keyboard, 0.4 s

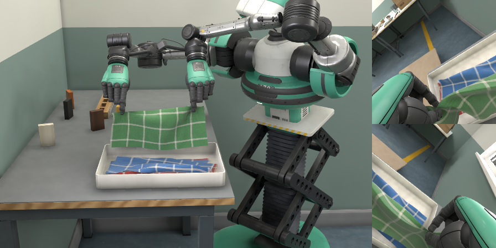R -189 391 1248, -3 99 -10, 6 -10 -99, 0, tips 16 39 124, 17 54 124, 7 45 62, -10 43 56, -22 42 51. L 24 383 1256, -1 100 2, -16 -2 99, 0, tips 14 -39 124, 17 -53 125, 7 -45 63, -10 -43 56, -22 -42 51. Base. Camera 1352, 0 33 94, 100 0 0

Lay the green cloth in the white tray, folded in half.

R> d2 f54 s39 L> d2 f54 s40 k1
